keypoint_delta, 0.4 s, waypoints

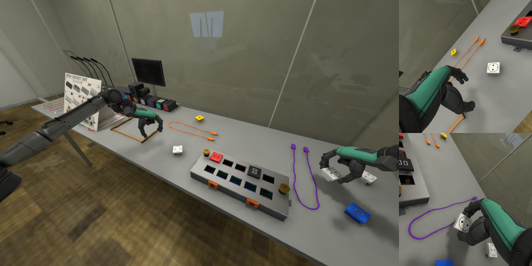R 451 392 277, 0 100 0, -16 0 99, 40, tips 15 20 124, 24 75 125, 6 75 125, -10 42 56, -22 42 51. L -225 372 495, 0 100 -1, -73 -1 -69, 55, tips 15 -12 124, 24 -82 126, 6 -82 125, -10 -40 66, -22 -39 60. Base. Head 5 29. Camera 1281, -1 61 79, 100 2 0

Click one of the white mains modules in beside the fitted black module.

R399460505484500515518500486t502521495i499489498m499490497r500500500l501500500 L563513482531500476470500525t500500500i500499500m500500501r500500500l500500500 B500500500
